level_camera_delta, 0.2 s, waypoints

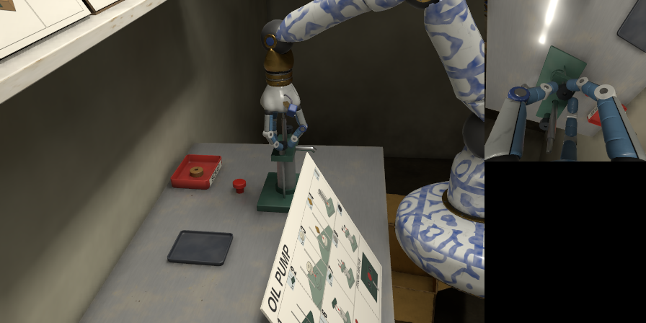R 53 542 1111, -1 100 0, -96 0 29, 25, tips 0 -21 146, 18 0 144, -8 20 144. Base. Camera 721, -4 47 88, 100 8 0

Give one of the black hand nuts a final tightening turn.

R500500501500500500509t500494500i505507500m490500501
